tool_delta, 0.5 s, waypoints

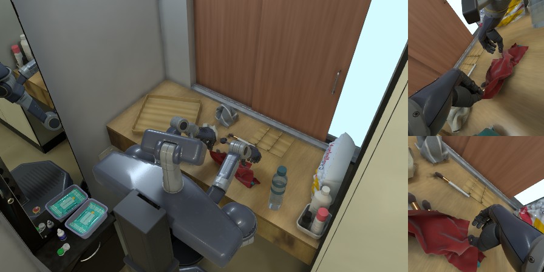R 194 1370 1154, 1 100 1, 63 -1 78, 25, tips 15 27 124, 21 67 126, 4 67 126, -13 69 122, -27 70 109. L 13 1340 1227, 14 99 5, -94 15 -29, 0, tips 14 -41 125, 25 -48 125, 4 -48 126, -12 -47 121, -28 -49 110. Base. Camera 2235, -1 72 70, 100 1 0

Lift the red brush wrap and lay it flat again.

R513517519501500503502t500498500i500501500m500501500r500500500l500500500 L500500500500500500500t504476490i495511495m501506497r500500500l500500500 B500500501
